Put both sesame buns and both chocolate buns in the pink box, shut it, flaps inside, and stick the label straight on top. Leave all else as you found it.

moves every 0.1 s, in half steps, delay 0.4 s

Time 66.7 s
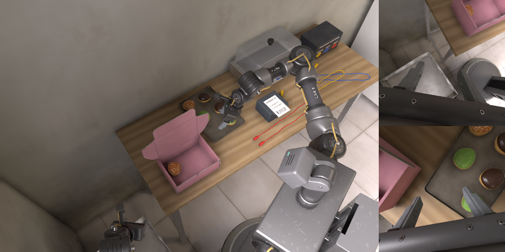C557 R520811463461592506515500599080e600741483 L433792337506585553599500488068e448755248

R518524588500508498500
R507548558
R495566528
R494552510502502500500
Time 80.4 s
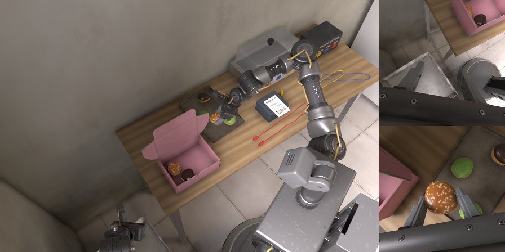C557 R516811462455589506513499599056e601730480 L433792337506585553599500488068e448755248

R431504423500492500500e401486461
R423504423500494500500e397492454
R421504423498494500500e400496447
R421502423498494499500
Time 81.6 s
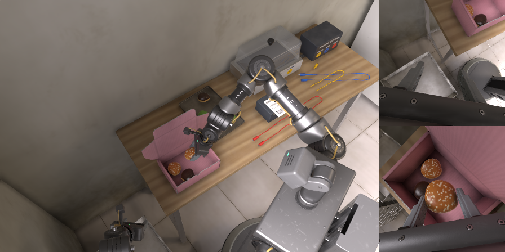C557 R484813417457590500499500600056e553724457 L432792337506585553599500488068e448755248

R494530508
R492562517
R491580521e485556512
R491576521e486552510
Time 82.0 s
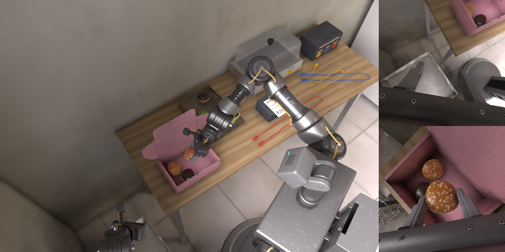C557 R484812417456590500499500600056e553724457 L433792337506585552599501488068e448755248

R492570517e490550511
R493562512500500502500e492550510
R496550507e493540506
R497534505500500500516
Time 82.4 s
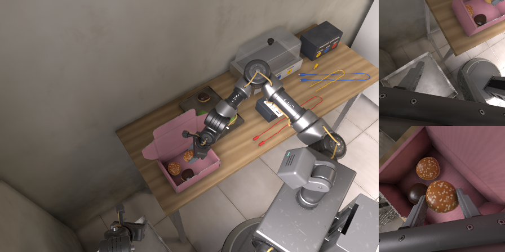C557 R482822419457590500499500600056e551731458 L433792337506585553599500488068e448755248

R500518500500500500500
hold
hold
hold
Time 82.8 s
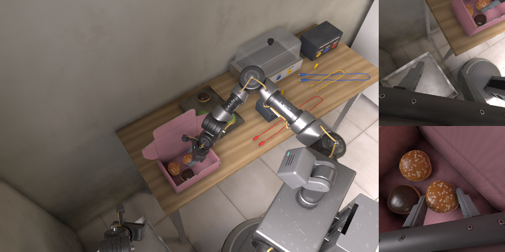C557 R481835422456590500499500600056e549741460 L433792337506585553599500488068e448755248

hold
R503464497
R506426490
R510398483
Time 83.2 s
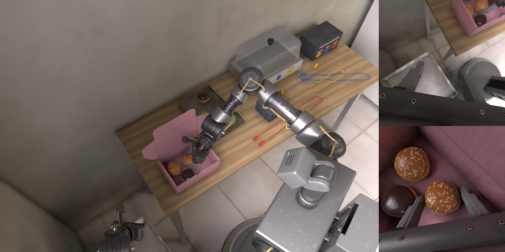C557 R481837422456590500499500600072e549743460 L433792337506585553599500488068e448755248

R516396481e521418486
R529408491
R544428503500502500500
R566458524500504500500
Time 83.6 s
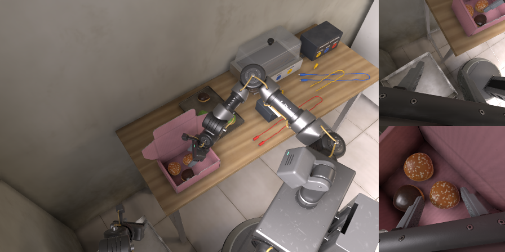C557 R481828421456590500499500600072e550738460 L433792337506585552599500488068e448755248

R584482545500506500500
R593498557500506500500
R592500561500508500500e591498551
R583502566500508500500e594502546
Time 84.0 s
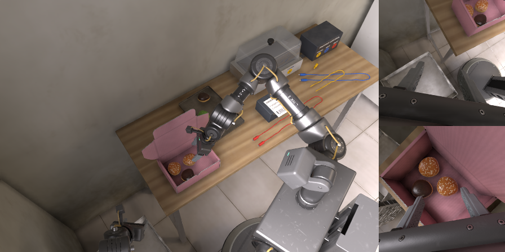C557 R488811419456590500500500600072e556724459 L433792337506585553599500488068e448755248

R567502570500506500500e594510544
R549504578500506500500e589520541
R535504588500508500503
R516504597500508500500
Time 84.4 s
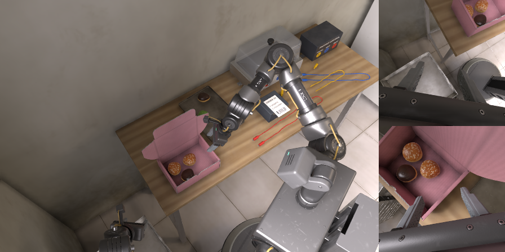C557 R507810431455589502505500600072e573722469 L433792337506585553599500488068e448755248

R504504604500508500505
R492504607500506500500
R487506611500506500500
R483506612500508500500e518516508
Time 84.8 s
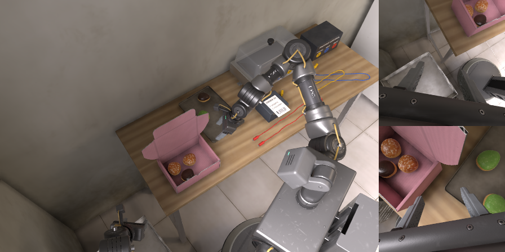C557 R516811447455589504510500600075e591725477 L433792337506585553599500488068e448755248

R481504612502508501503e507512504
R481502612502508501500e499510502
R483504612500508502500
R484504614500508502500
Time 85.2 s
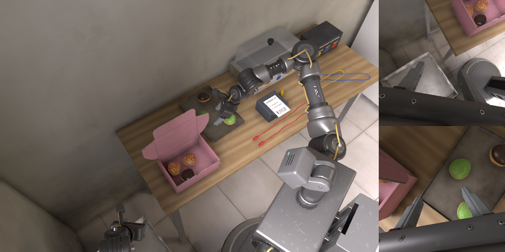C557 R514812469455589506514501599077e602731481 L433792337506585553599500488068e448755248

R483506612500506502504
R481512604502506500500
R481524587502506500500
R480548559
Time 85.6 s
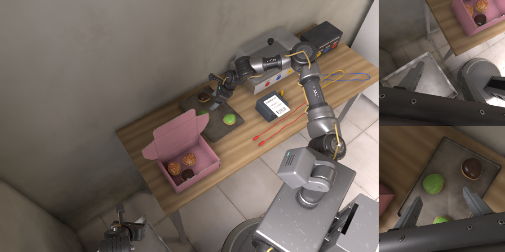C557 R511812492455589508519501598080e602734482 L433792337506585553599500488068e448755248

R481564532
R488550509
R494522501500502502500
hold
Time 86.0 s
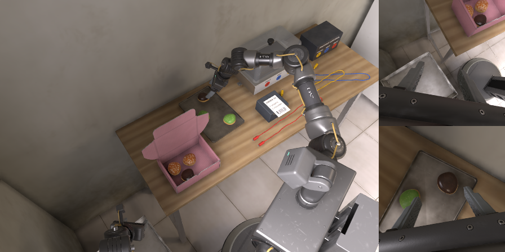C557 R507816512455589510523500597084e596738482 L433792337506585553599500488068e448755248

hold
hold
hold
R491522504500500500497
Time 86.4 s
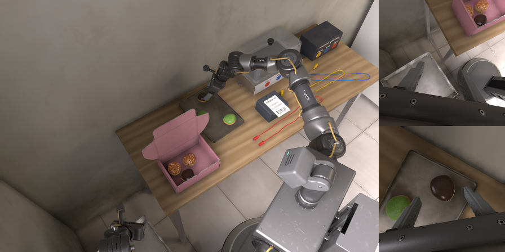C557 R505824514455589511524500597084e591744482 L433792337506585552599500488068e448755248

R481544507
R477558508
R477554508500500500495
R481542507
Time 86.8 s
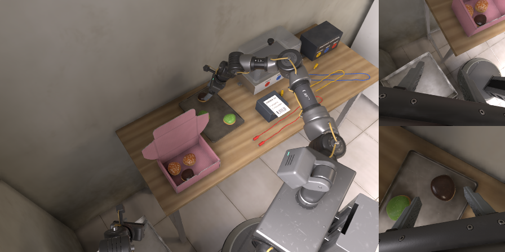C557 R505824514455589511524500597084e592744482 L433792337506585553599500488068e448755248

R486528503
R492514502
hold
hold
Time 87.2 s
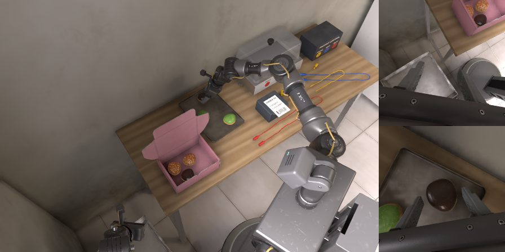C557 R501835516455589511524500597076e586750482 L433792337506585552599500488068e448755248

R500502500500500500480
hold
hold
hold
hold
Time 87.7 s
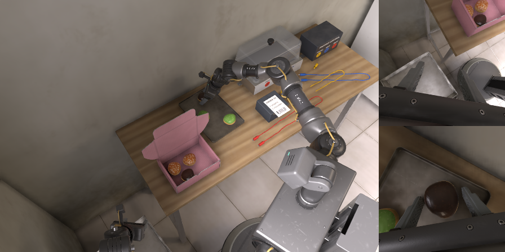C557 R499838516455589511524500597076e583753481 L433792337506585553599500488068e448755248

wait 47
R502464500
R506428499e514448498
R509404494
R514410482500502500500
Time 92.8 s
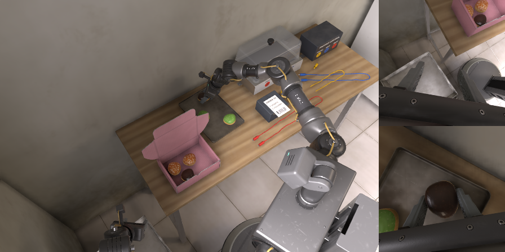C557 R499838516455589511524500597056e583753481 L433792337506585553599500488068e448755248

R521432460500504500500
R527454437500508498500
R536472416500510498500
R539480401498512499500
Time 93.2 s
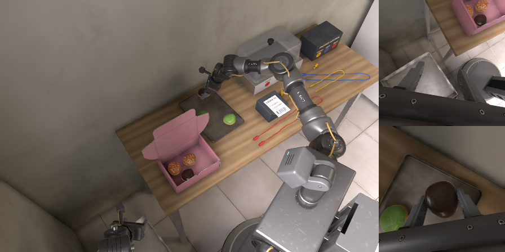C557 R500826516455589511524500597056e585745481 L433792337506585552599500488068e448755248

R543486394498514499500
R543486392498514499500e526476497
R539488395500514498500e511472493
R535488396498514499500e495470489
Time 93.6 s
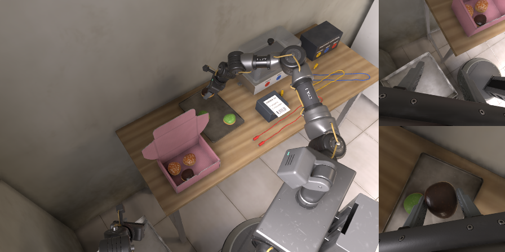C557 R505816504456589514529500596056e594737482 L433792337506585552599500488068e448755248

R527492394498516499500
R516494395497520497500
R502496394497522497500
R488496398497524497500
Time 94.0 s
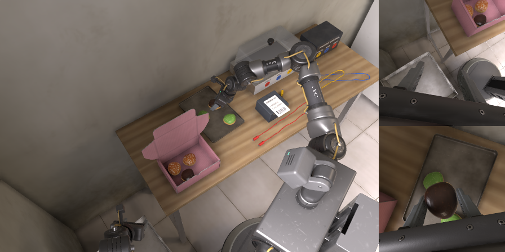C557 R514812483458589517538500593056e601733481 L433792337506585553599500488068e448755248

R476500399499526496500e379454440
R466500399499528496500e369456424
R458502399497530497500e368466410
R450504399497530497500e374478404
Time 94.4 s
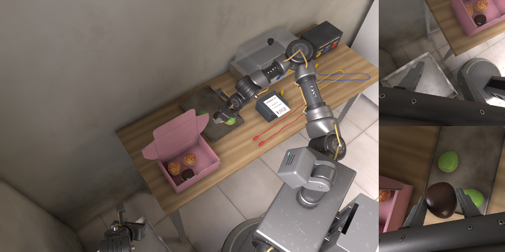C557 R517811462461590521550501587056e592726478 L433792337506585552599500488068e448755248

R448506400497532497500e383484396
R448506400498532499500e396478382
R448504400498532499500e410476374
R452502407498530499500e425486385
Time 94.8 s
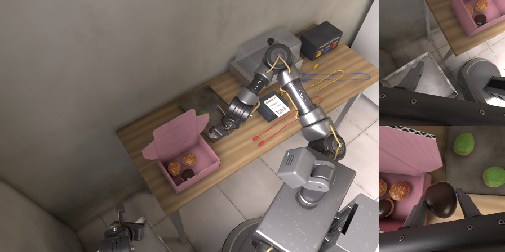C557 R511811442468591527565500576056e567718463 L433792337506585552599500488068e448755248

R470502440498520499500
R488502476
R500502500
hold
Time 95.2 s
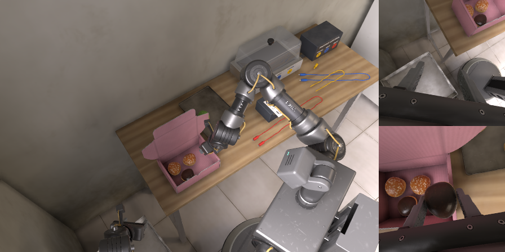C557 R500812422476592532580500560056e545714440 L433792337506585552599500488068e448755248

hold
hold
hold
R500498502
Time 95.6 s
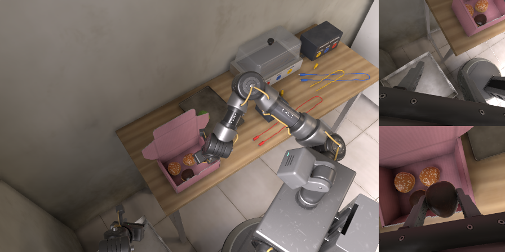C557 R496813414480592533585500552056e539714431 L433792337506585553599500488068e448755248

R500498502
hold
hold
R500532498
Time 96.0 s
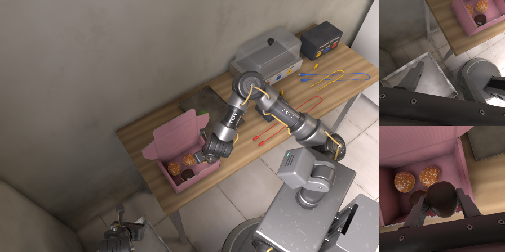C557 R496812414479592533585500552056e539714431 L433792336506585553599500488068e448755248

R500562498
R501580498
R500576498
R501570498
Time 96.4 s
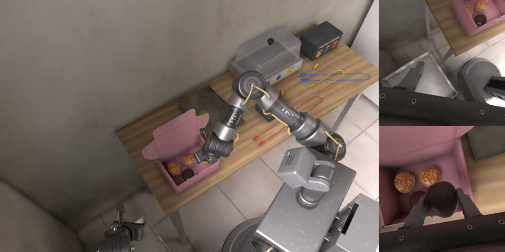C557 R496812414479592533585500552056e540714432 L433792337506585553599500488068e448755248

R502562500
R502548500e484534494
R500534500500500500516
R500516500
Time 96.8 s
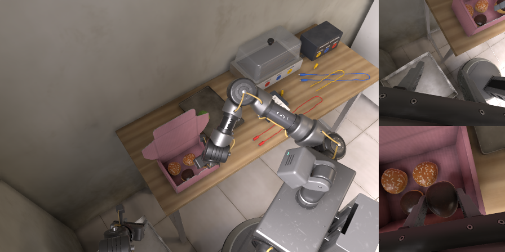C557 R496826414480592533585500552056e534724432 L433792337506585552599500488068e448755248

hold
hold
hold
R500500500
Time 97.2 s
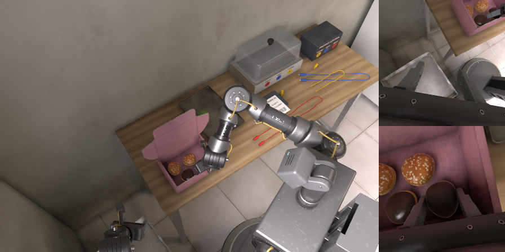C557 R496836414479592533585500552056e530732431 L433792337506585553599500488068e448755248

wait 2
R500464500
R500426500
R500400502
R502396501
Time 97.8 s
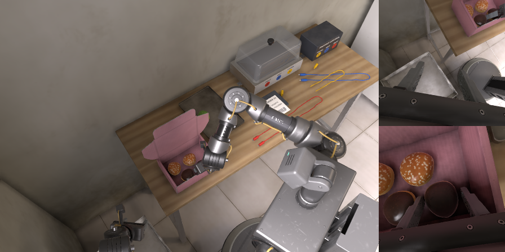C557 R496837414479592533585500552072e530733431 L433792337506585553599500488068e448755248

R504396507500494500500e549420504
R511400510500486498500
R522408515500476498500
R532414521500468498497
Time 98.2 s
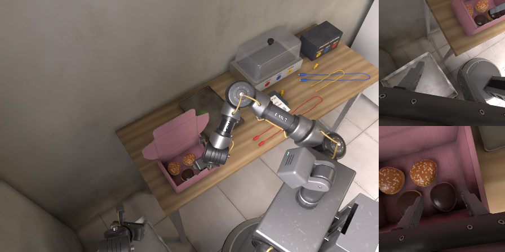C557 R496825414479592533585500552072e534724431 L433792337506585553599500488068e448755248

R537420524500464498500
R539422523500462498500
R539422523498462499500
R539420523498462499500e601462547
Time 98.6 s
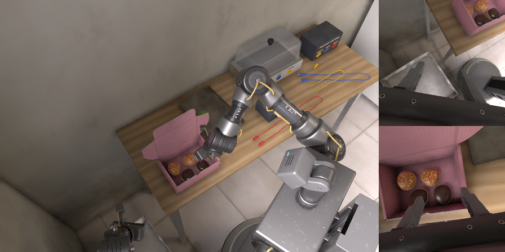C557 R498805415477592531580500560072e545708434 L432792337506585553599500488068e448755248

R539418523498462499500e603466540
R541420523500462498500
R541420523500462498500
R536426522500464498500
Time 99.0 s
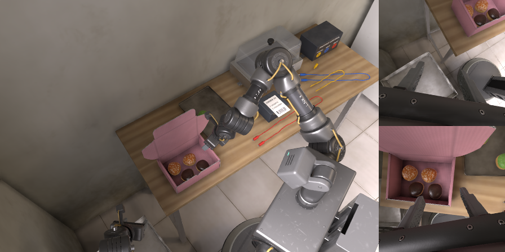C557 R506789420470593524562500579069e563699445 L433792337506585553599500488068e448755248

R524452512500476498500
hold
hold
hold
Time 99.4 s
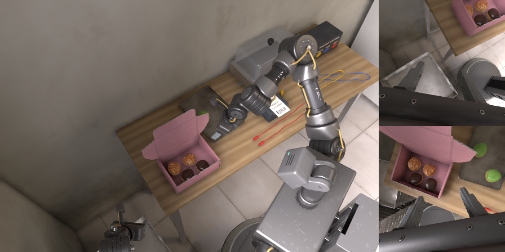C557 R514772424466593514539500592069e584693453 L433792337506585553599500488068e448755248

hold
R502500501
R503500503
hold
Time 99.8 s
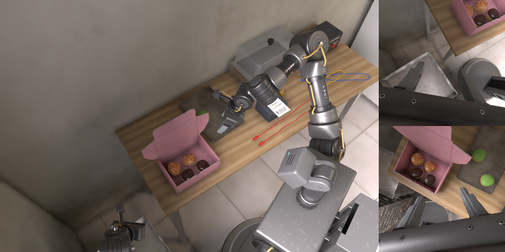C557 R517766426465593510528500596069e591693455 L433792337506585553599500488068e448755248

hold
hold
B500500496
B500500484
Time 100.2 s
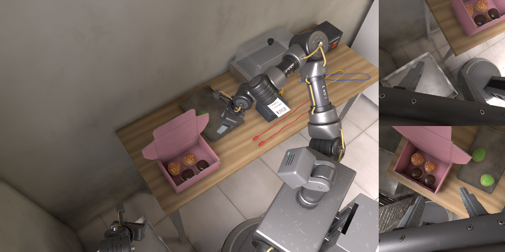C557 R517766426466593511529500596069e591693455 L433792337506585553599500488068e448755248

B500500467
R503502503 L501500506 B500500450
B500500438
R505500505 B500500432
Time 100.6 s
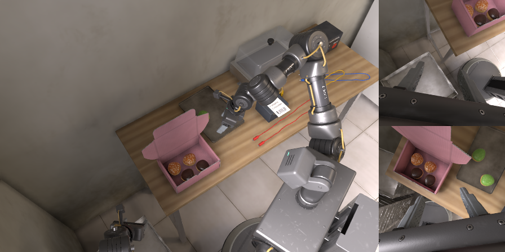C557 R517766426466593511529500596069e591693455 L433792337506585553599500488068e448755248

L502498501 B500500431
B500500436
B500500444
B500500457
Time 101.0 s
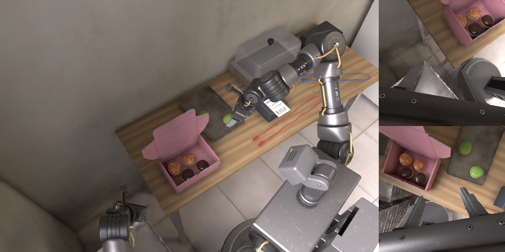C557 R531767435467593515541500591069e608693453 L435792357513585551597500475068e438755267

R498500499 L498500499 B500500473
L497500497 B497500490
R495500497 L497500495 B487500502
B472500508
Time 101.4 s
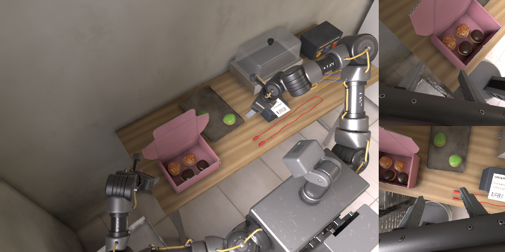C557 R552767444471593521558500582069e631693447 L443792386522585548590500457068e429755296

B459500510
B455500510
B462500509
B477500505
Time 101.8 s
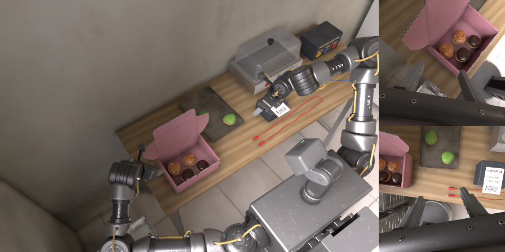C557 R557767444472593522561500579069e637693444 L446793391525585546588500453068e429755302

hold
hold
hold
hold
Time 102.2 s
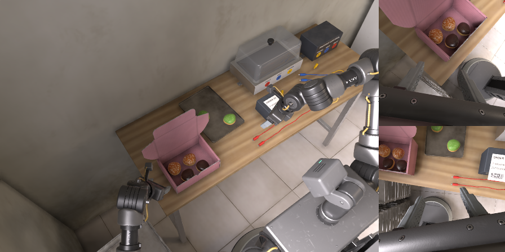C557 R565766427471593522559500581069e643693431 L455791371523585548590501456068e439755283

hold
hold
hold
hold
